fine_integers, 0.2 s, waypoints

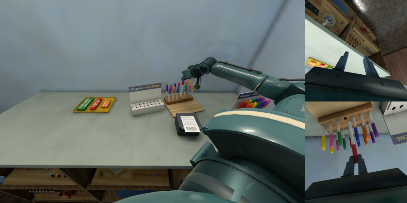R 454 -630 224, 73 -30 -62, 38 92 0, 12. L 466 244 138, 42 -7 -90, 17 99 0, 46. Base. Head -40 36. Camera 96 -57 493, 62 -52 -58, -64 -77 0
45355,-62980,22369,4366,22011,-2150,1167,46649,24372,13831,2330,26925,-502,4561,0,0,0,-6984,6212

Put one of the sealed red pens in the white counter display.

45868,-58303,23247,4389,22091,-2097,882,46672,24385,13853,2328,26923,-507,4560,3,10,5,-6978,6212
